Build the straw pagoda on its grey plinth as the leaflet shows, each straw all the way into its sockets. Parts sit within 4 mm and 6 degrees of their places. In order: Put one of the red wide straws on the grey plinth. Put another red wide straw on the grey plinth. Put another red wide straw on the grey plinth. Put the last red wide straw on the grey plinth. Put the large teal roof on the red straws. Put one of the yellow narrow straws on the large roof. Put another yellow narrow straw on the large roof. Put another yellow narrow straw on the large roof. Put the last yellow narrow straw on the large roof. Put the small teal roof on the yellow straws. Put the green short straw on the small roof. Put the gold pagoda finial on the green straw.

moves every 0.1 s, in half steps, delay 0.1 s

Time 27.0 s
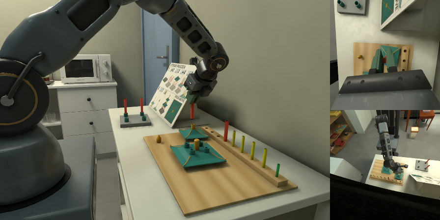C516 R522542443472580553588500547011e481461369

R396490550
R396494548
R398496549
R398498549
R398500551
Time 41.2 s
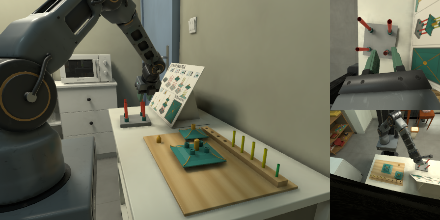C516 R481547473471580553588500547032e464461382

R555482409498498500500
R557490405
R558492403
R558496403
R558498401
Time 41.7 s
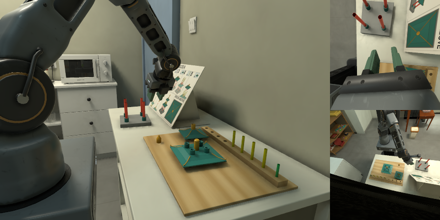C516 R495543449471580553588500548032e468453368

R558500401498498502500
R558502401
R558504403500498500500
R558506403
R558508403498498500500
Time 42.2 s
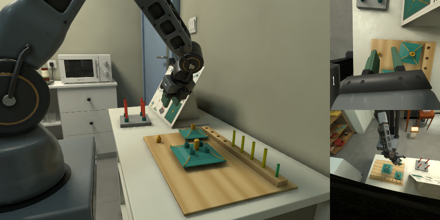C516 R510543424471579553587500549032e473450357

R558512403498498500500
R558516403
R555524407
R550534416
R539536435500498500500
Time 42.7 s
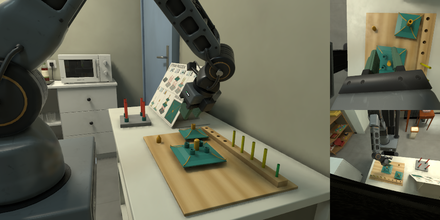C516 R524547399470580553587500549032e481453348

R523532463
R508524485
R500514498
R500508500
hold
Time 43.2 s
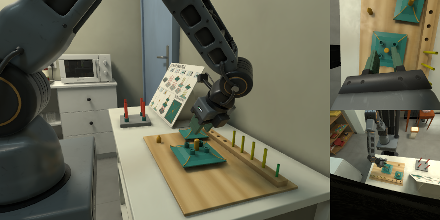C516 R528553392470580552587500550032e485455347

hold
R500500500
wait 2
R495510507
R492520515
R487534522
R485542524
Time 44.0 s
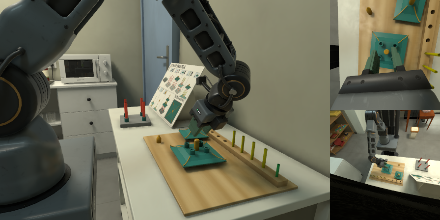C516 R527556394470580552587500550032e487457349

R488538516
R495530507
R500518502
R502512500
R500506500
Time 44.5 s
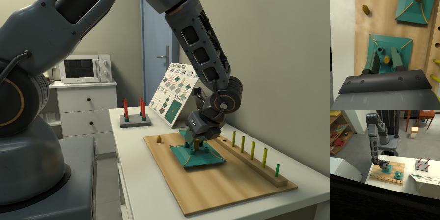C516 R525564397470580552587500550032e490460352

hold
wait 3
R500500500500500500468
hold
hold
hold
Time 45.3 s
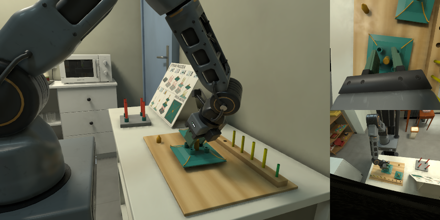C516 R525565397470580552587500550027e490460352

hold
hold
hold
hold
R500494500
R500482502
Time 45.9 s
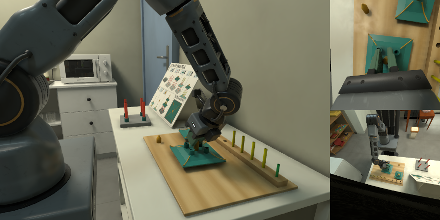C516 R525565397470580552587500550015e490460352

R492470511
R483462524
R470458544
R457454565
R447454580
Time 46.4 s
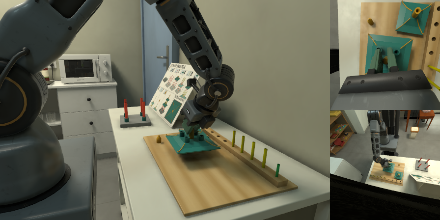C516 R519555406470580552587500550015e482455354

R444458583500502500500
R444462585
R442464587
R442466587
R442468587
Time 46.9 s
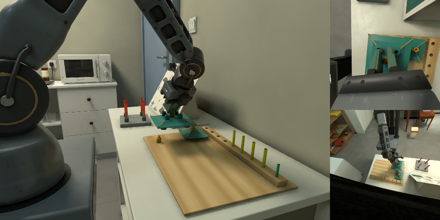C516 R504545429471580552587500549015e471451360

R442472587
R442474587500502500500
R442474587
R441474589
R439476591
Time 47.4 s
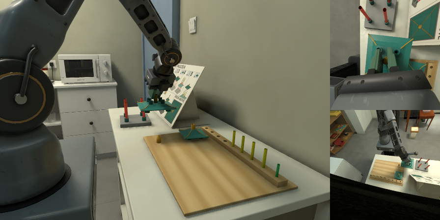C516 R489538452471580552587500549015e464451368

R439478591502502500500
R441480589
R441482589
R439488591
R439494589
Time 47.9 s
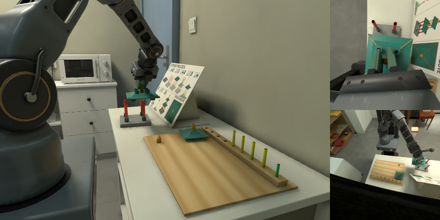C516 R473534475471580552588501548015e458456379

R449504576
R464514554
R482520530
R494518511
R499514504
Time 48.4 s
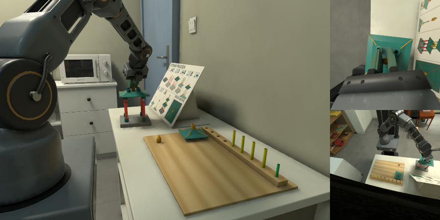C516 R464537488471580553588500548015e456463388

R502510500
hold
hold
hold
R500504498
R500508498
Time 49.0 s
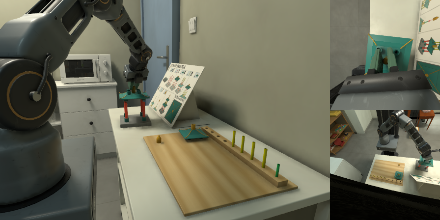C516 R465538488471580553588500548015e456464388

R500510500
R500512500
R500512500
R500514498500502500500
R500514500
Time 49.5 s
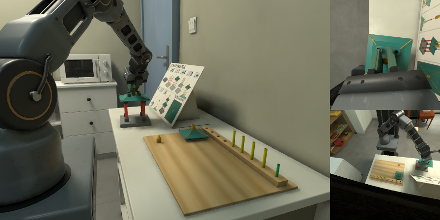C516 R465541488471580553588500548015e457465389

R500516500
hold
hold
hold
R500500500
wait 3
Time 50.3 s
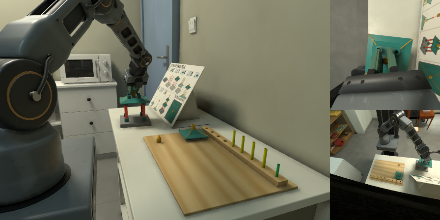C516 R464543488471580553588500547015e457465389

R500500500500500500512
hold
hold
hold
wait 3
R500490500
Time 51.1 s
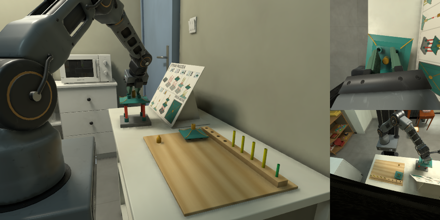C516 R464543488471580553588500547027e457465390

R502476498
R507470495
R512474489
R532480472
R555484453
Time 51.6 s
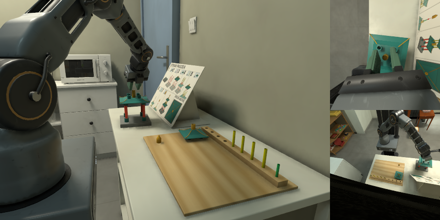C516 R467537485471580553588500547027e457462386

R575488438
R582496430
R585504427
R585508425
R585512427
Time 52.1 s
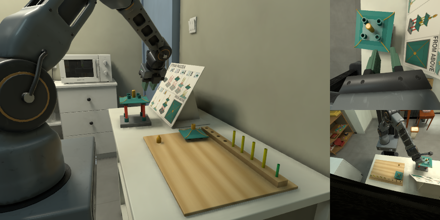C516 R489537467472580553588500547027e465457377

R585512427
R584514429
R587516427
R587518427
R585518427
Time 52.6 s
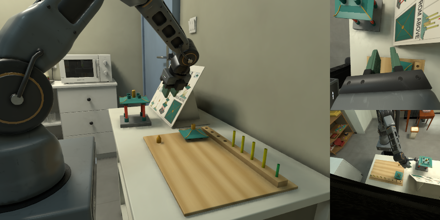C516 R511540448471580553588500547027e475457369

R584520429
R585522427
R585522427
R584522429
R584526431
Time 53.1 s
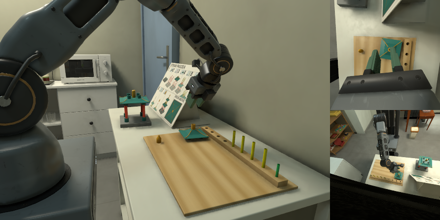C516 R533546429472580553588500547027e487463363

R582530428
R582532429
R582536430
R569542441
R553546455
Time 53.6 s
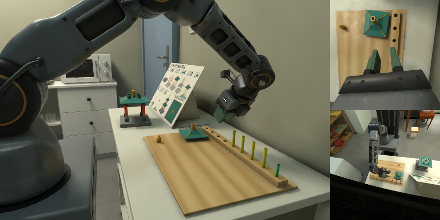C516 R554554411471580553588500547027e500474357

R532548474
R514548490
R502538498
R500526498
R500512500
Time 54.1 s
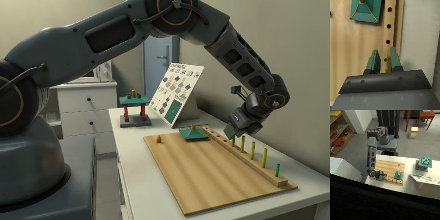C516 R558565408472580553588500547027e505481356

hold
hold
R500500500
hold
hold
R500500500500500500473
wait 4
